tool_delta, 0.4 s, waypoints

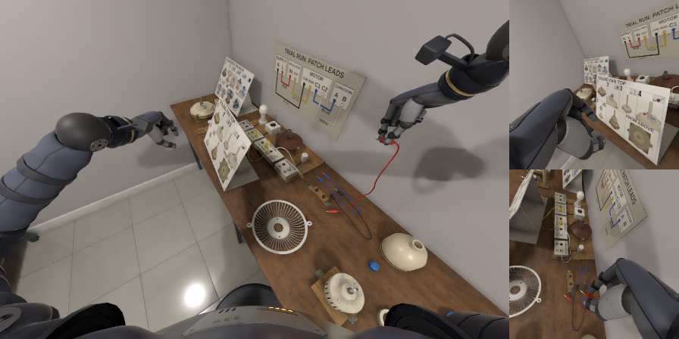R 323 267 327, -11 97 -22, 4 23 97, 0, tips 18 37 124, 18 59 127, 7 45 63, -10 43 56, -22 42 51. L -250 341 412, 26 92 30, 0 31 -95, 14, tips 14 -26 124, 15 -68 125, 7 -44 74, -10 -40 66, -21 -39 60. Base. Head 0 50. Camera 715, 0 77 64, 100 0 0

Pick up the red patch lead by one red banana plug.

R539503410493498492500t502518493i501480492m500499500r500499500l501499501 L524503513507499523501t500500499i500499500m500500500r500500500l500500499 B500500500 E500500
